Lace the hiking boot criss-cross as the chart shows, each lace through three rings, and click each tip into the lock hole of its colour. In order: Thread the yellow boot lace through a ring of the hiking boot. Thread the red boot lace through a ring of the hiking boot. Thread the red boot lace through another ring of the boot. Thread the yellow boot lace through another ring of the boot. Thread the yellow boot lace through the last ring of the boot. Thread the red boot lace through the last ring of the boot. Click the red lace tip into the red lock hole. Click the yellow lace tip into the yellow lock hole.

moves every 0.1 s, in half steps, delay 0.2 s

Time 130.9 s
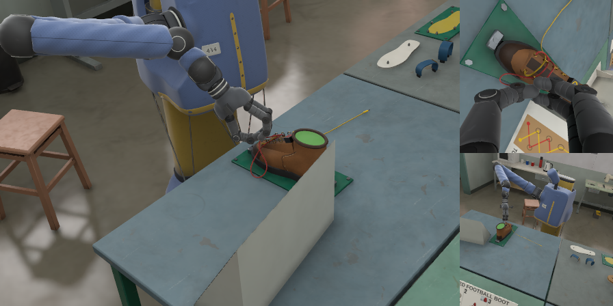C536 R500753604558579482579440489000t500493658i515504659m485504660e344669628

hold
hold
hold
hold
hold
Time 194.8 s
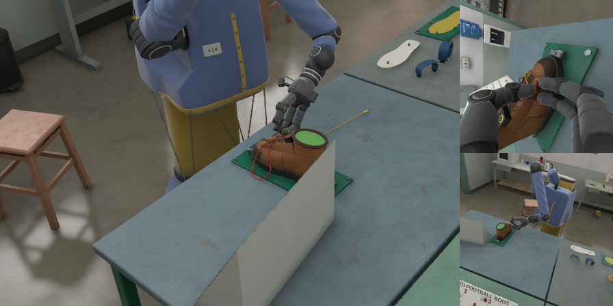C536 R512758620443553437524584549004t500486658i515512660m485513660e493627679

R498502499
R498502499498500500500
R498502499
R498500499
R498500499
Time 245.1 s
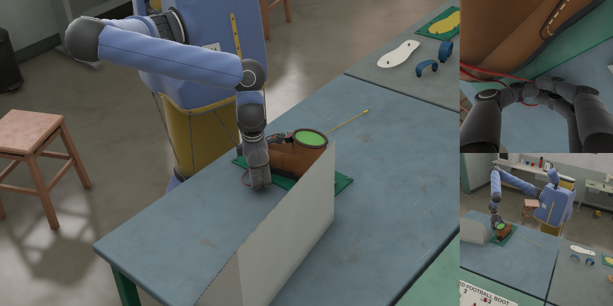C536 R495779590501598519520518404000t500493659i515508661m485505661e394666611

Rt500504498
Rt500504497
Rt500505497i500493497m500495498
Rt500506496m500495497
Ri500492496m500494497
R501496504
R499492502
R494488499m500495497
R488490495
R484496492t500504497i500495497m500497498
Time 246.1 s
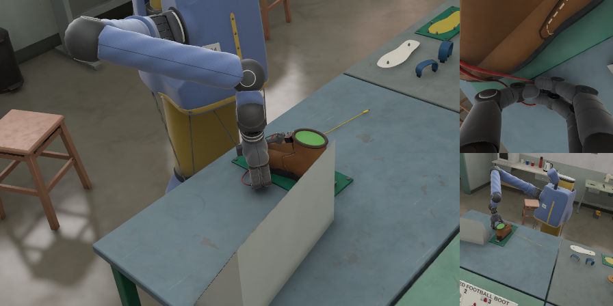C536 R494779590501598519520518404000t500494658i515506661m485504660e394666611

R481498490t500502499i500496498m500498499
R481498488498500500500
R481496488
R484496492
R491498496
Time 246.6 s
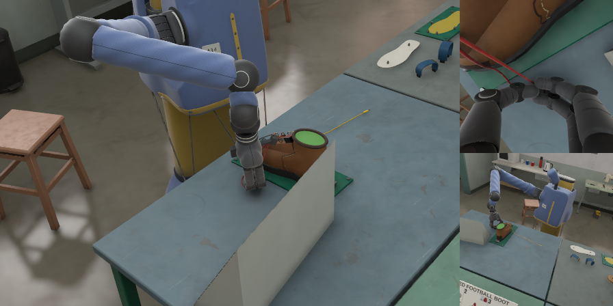C536 R489778587501598518520518404000t500493658i515506661m485504660e389666611

hold
hold
R500496502
R498496500
hold
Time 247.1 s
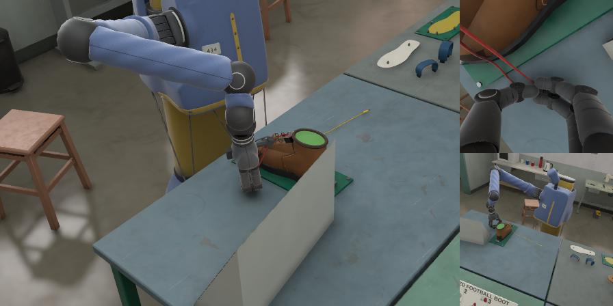C536 R488778586501598518520518404000t500493658i515506661m485504660e389666612

R498498500
hold
hold
hold
hold
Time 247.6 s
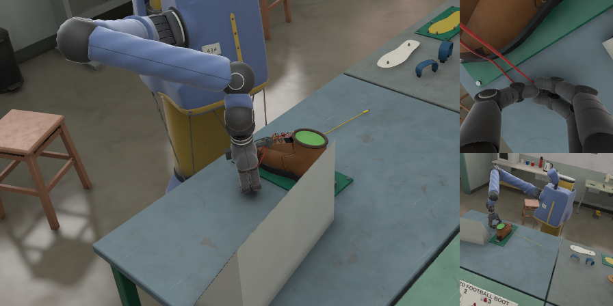C536 R487778585501598518520518404000t500493658i515506661m485504660e388666612

R503496503
hold
R503496505
R503498505
R503498505
R503496505
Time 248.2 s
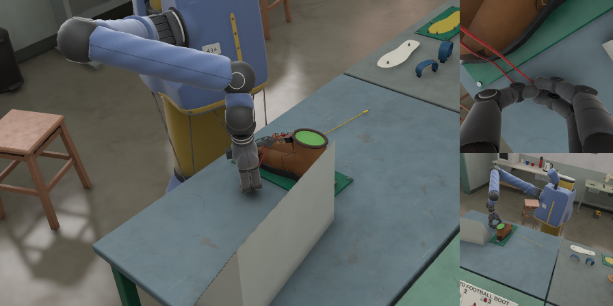C536 R488778586501598518520518404000t500493658i515506661m485504660e389666611

R503496505
R503498505
R503498503e508496500
Re508496500
hold
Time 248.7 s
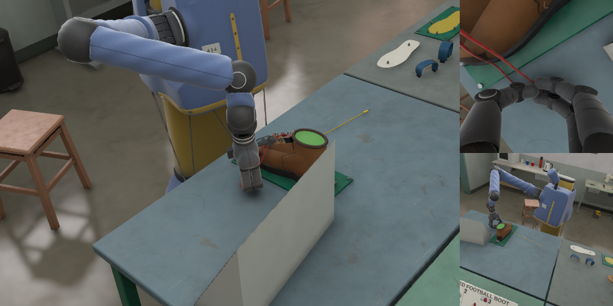C536 R488778586501598518520518404000t500493658i515506661m485504660e389666612

R500496502500500500500
hold
R498496500
R496496499
R496496499
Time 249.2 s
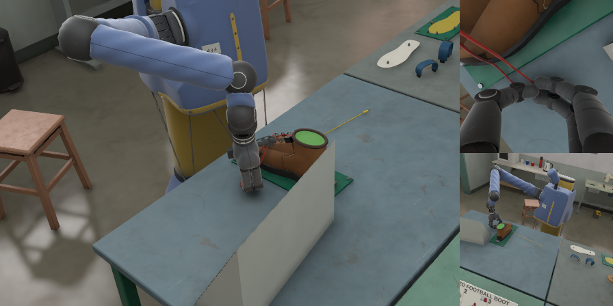C536 R488778586501598519520518404000t500493658i515506661m485504660e389665612

R498498499
R497498497
R495496497
hold
hold
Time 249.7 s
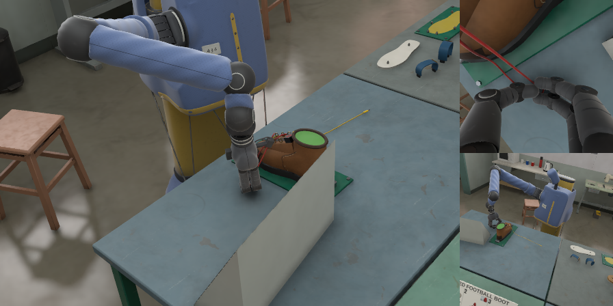C536 R487778585501598519520518404000t500493658i515506661m485504660e389666612

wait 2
R503498503
R506498507
hold
R504496507
R506496507
